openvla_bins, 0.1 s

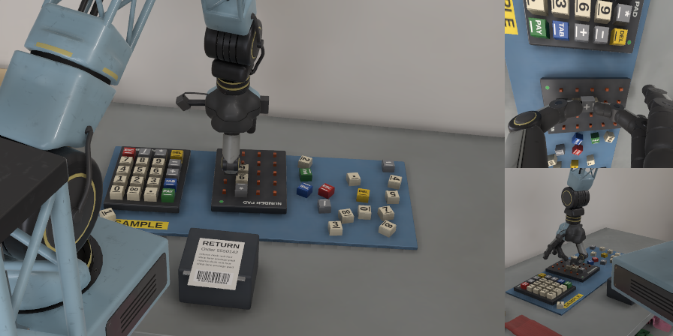R -38 -18 1616, -2 73 68, 4 -68 73, 16, tips 0 -22 158, 30 100 174, 0 17 160, -30 100 174. Camera 998, 3 -81 -58

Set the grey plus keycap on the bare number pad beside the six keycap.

125 128 132 128 128 128 2 128 128 128 128 125 130 128 128 128 128 127 128
